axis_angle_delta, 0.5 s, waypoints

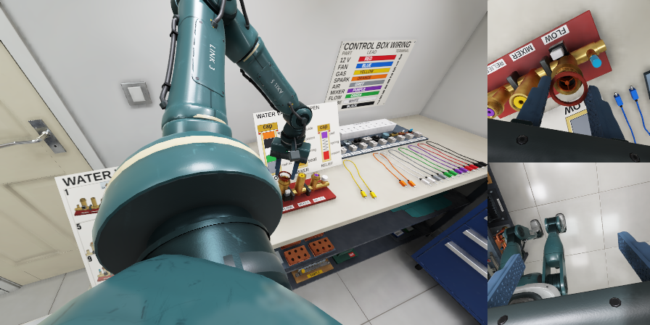R 308 -280 368, 0 0 -100, 0 -100 0, 110. L 334 448 142, 0 -1 -100, -76 65 0, 42. Base. Head 71 38. Camera 57 81 533, 26 74 -62, 95 -33 0

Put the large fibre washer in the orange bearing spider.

right position: 0.0 0.0 0.0
left position: 0.3 0.0 -1.2; rotation: -0.77 0.64 -0.04 8.2; gripper: 3.2
base: 0.0 0.0 0.0
